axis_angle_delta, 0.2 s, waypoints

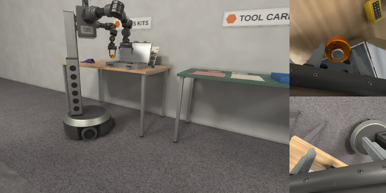R 379 -402 951, 0 0 -100, -100 0 0, 110. L 359 232 930, 0 0 -100, 100 2 0, 57. Base. Camera -16 -1916 1007, 36 89 -28, 93 -36 4

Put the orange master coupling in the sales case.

right position: -0.1 0.0 0.0
left position: 2.9 -4.1 0.1; rotation: 0.00 0.00 1.00 3.0; gripper: 4.8
base: 0.0 0.0 0.0
